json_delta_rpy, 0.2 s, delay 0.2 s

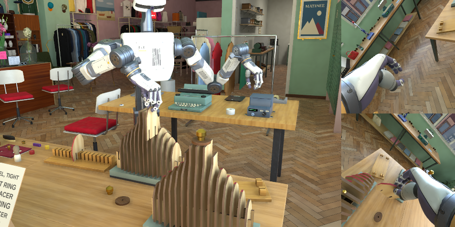R 689 -85 361, -2 0 -100, 51 86 -1, 2, tips 15 41 124, 22 59 125, 4 57 124, -10 40 66, -21 39 59. L 284 546 346, 0 0 -100, -88 -47 0, 23, tips 15 -28 124, 23 -66 126, 6 -66 125, -10 -40 66, -22 -39 60. Base. Camera 1807 -250 637, -94 20 -26, 21 98 -1

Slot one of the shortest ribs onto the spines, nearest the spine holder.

{"right": {"position": {"x": -5.6, "y": 36.7, "z": -3.9}, "grip": 0.00}}
